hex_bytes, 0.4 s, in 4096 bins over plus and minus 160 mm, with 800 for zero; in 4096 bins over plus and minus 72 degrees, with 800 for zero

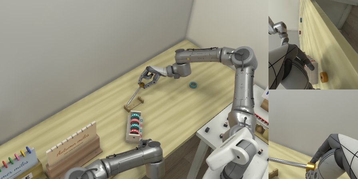R 129 1238 1236, -59 72 -35, -78 -42 45, 8, tips 16 33 134, 17 66 136, 7 49 68, -11 46 60. L 104 1287 846, -61 67 42, -54 3 -84, 32, tips 13 -17 134, 16 -84 135, 6 -47 80, -11 -44 72. Base. Camera 1321, 5 72 69, 100 -7 0

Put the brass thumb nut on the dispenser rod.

6E08E789E93291A679FFF8008008008008008008008008008008008008077F9800800800800B11800800800800800800800800800800800800800800800
